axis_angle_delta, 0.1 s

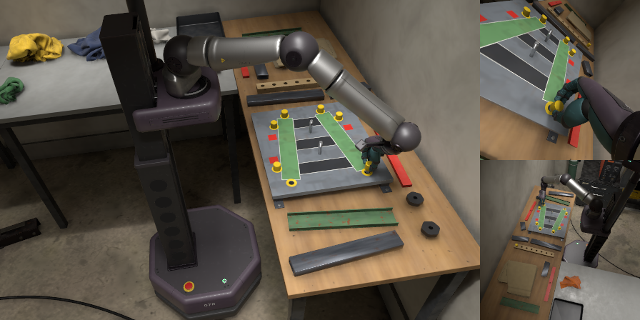R 591 -238 919, 0 0 -100, 4 100 0, 18, tips 14 31 124, 23 64 125, 6 64 125, -10 43 56, -22 42 51. Base. Camera 104 -1042 1804, 7 71 -70, 99 -15 -6

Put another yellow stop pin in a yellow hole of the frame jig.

position: 0.0 0.0 -0.7; gripper: 0.3; thumb: 0.0 1.3 -0.4; index: -0.1 -0.7 -0.2; middle: 0.0 -0.7 -0.3; ring: 0.0 0.0 -0.1; little: 0.1 0.0 0.0
